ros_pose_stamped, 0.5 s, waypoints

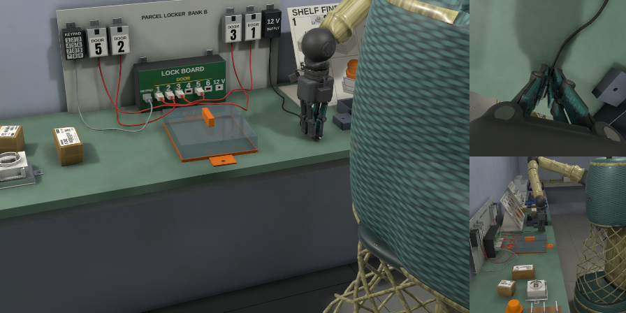R 530 -177 25, 0 1 -100, -19 -98 -1, 11. Camera -577 1006 780, 68 -57 -46, -63 -77 1
pose: {position: {x: 0.5301, y: -0.1772, z: 0.0252}, orientation: {x: -0.995, y: 0.097, z: -0.002, w: 0.003}}
gripper: {position: 0.0112}

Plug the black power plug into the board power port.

pose: {position: {x: 0.5632, y: -0.1678, z: 0.1152}, orientation: {x: -0.994, y: -0.113, z: 0.000, w: 0.002}}
gripper: {position: 0.0000}
